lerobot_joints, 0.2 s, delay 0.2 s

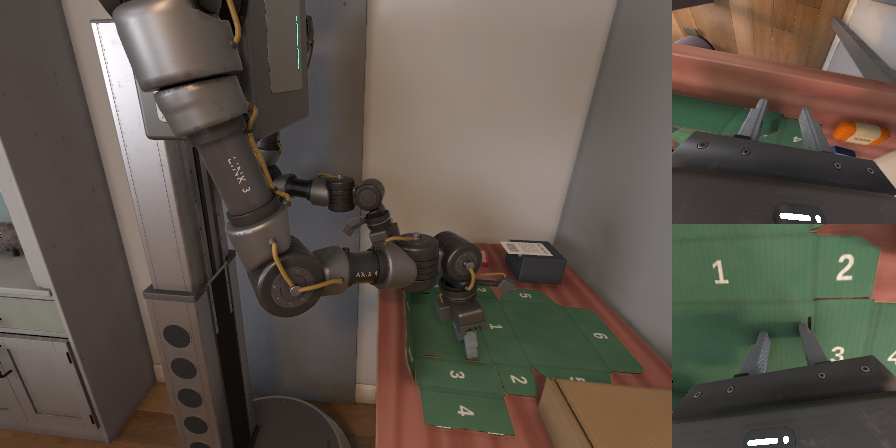R joints 12 -3 -31 79 6 -76 14, 490 -65 17, 25 5 -97, 20 -98 0, 42. L joints -20 1 -8 113 2 -74 2, 343 203 37, 33 -7 -94, 8 100 -5, 46. Torso joints 925. Base. Camera 304 -663 513, -12 92 -38, 99 13 0
{"right_j1.pos": 11.6, "right_j2.pos": -3.0, "right_j3.pos": -31.0, "right_j4.pos": 78.6, "right_j5.pos": 6.2, "right_j6.pos": -76.3, "right_j7.pos": 13.6, "right_grip.pos": 38, "left_j1.pos": -19.9, "left_j2.pos": 0.8, "left_j3.pos": -8.5, "left_j4.pos": 113.2, "left_j5.pos": 2.1, "left_j6.pos": -73.9, "left_j7.pos": 1.8, "left_grip.pos": 42, "t1.pos": 925.3, "forward.pos": 0.0, "left.pos": 0.0, "turn_left.pos": 0.0}

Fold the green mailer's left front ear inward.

{"right_j1.pos": 11.8, "right_j2.pos": -3.5, "right_j3.pos": -30.2, "right_j4.pos": 74.9, "right_j5.pos": 5.4, "right_j6.pos": -73.7, "right_j7.pos": 13.2, "right_grip.pos": 38, "left_j1.pos": -6.7, "left_j2.pos": 6.3, "left_j3.pos": -22.2, "left_j4.pos": 103.9, "left_j5.pos": 17.6, "left_j6.pos": -76.6, "left_j7.pos": 5.0, "left_grip.pos": 42, "t1.pos": 924.7, "forward.pos": 0.0, "left.pos": 0.0, "turn_left.pos": 0.0}
